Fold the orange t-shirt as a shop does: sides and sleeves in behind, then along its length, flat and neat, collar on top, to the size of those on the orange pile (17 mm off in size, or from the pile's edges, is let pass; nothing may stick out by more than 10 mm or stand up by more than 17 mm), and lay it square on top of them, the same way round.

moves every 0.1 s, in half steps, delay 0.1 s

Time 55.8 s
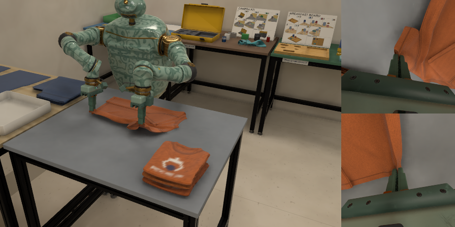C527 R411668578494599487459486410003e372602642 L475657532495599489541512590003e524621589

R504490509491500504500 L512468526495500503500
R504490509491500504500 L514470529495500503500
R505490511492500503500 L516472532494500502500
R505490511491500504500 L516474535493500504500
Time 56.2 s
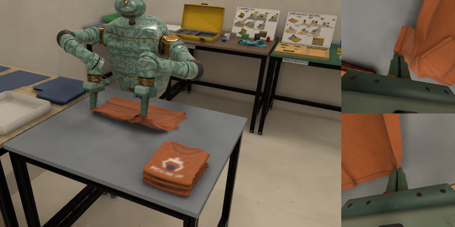C527 R412666580491598481459479411003e369599643 L477650537493599484541517590003e532619591

R505490511491500504500 L517478537493500504500
R504492514492500505500 L518482539495500503500
R504494514492500505500 L517484541495500503500
R506496513491500504500 L519488540492500503500
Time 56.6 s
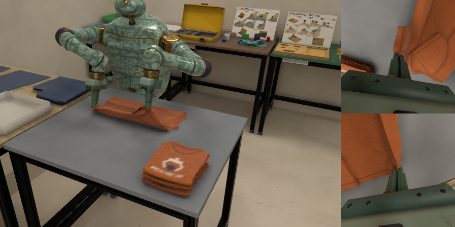C527 R413664582488596474460471413003e368597644 L481646545490597479540523589003e542617595

R506496513491500504500 L520492542492500503500
R507496515491500504500 L518496543495500503500
R507498515492500505500 L520500542495502503500
R504500514492500505500 L519504540493502504500
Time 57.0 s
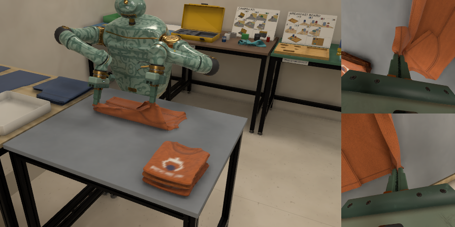C527 R415663586484593466461463416003e367594645 L486644556488595472540530587003e554616602

R504500514491500504500 L519508540493500504500
R506502513491500504500 L517510541493500504500
R505502511491500504500 L515512538494500502500
R505504511491500504500 L516518535494500502500
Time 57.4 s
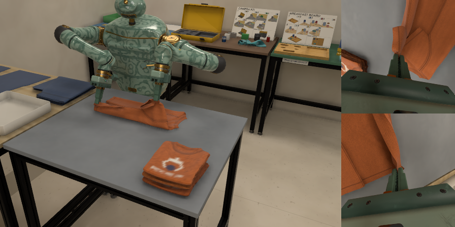C527 R416664588482590461462457418003e367593645 L489646563485593467539536585003e561616608

R503504512492500505500 L516520532493500504500
R505506511492500505500 L514522529493500504500
R505506508491500504500 L513522527495500503500
R503506508492500503500 L511524524495500503500
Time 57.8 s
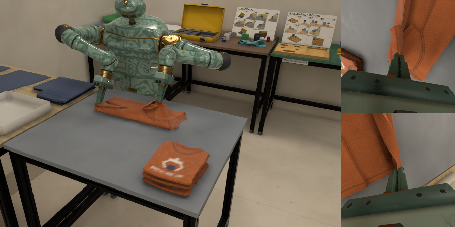C527 R417665590479586454464450421003e367593645 L492651570483591463538541583003e568614616

R503506508493500504500 L510526522495502503500
R502508506493500504500 L509526521494502502500
R502508506492500503500 L506526517494500502500
R502506506492500503500 L506526513495500503500
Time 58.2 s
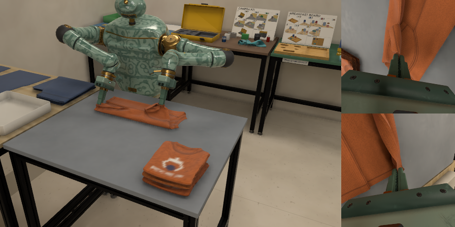C527 R417667591476583450465444424003e369593644 L495657574481589458537546581003e573612622

R502506503493500504500 L505526511495500503500
R502506503493500504500 L504524509495500503500
R500506504494500502500 L504522507495500503500
R499506503494500502500 L502522506496500500500
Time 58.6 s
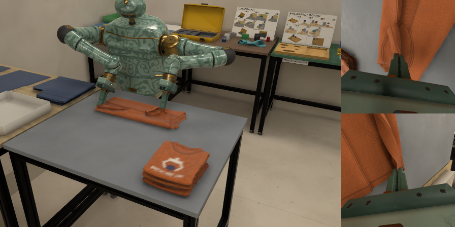C527 R417668592474580445467440428003e370593644 L496663576479587455536550579003e575611626

R500506500495500503500 L500520504496500500500
R501506502495500503500 L501518502497500502500
L502516503497500502500
R499502503498500501500
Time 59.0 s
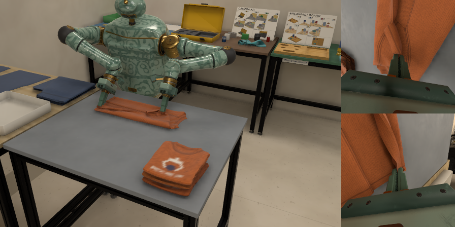C527 R418670592473577442468436430003e372594643 L496668577478585453535552578003e576610627

L501502502
L500500500
R500498500
hold
hold
